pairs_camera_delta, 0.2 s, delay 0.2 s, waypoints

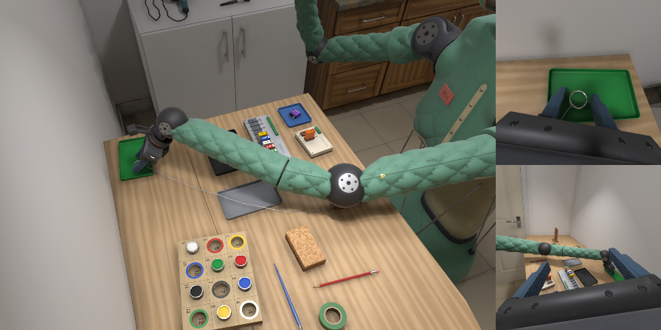R 128 -551 1184, -22 78 -58, -90 -39 -18, 110. L -340 -10 1207, -62 52 58, -1 -75 66, 48. Camera 1758, -1 -66 -75

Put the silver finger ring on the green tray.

R: position x=-1 y=+0 z=+0 rotation rx=+0.0 ry=+0.0 rz=+0.0 | L: position x=+0 y=-7 z=-8 rotation rx=-0.3 ry=+0.1 rz=+0.0 grip=-1
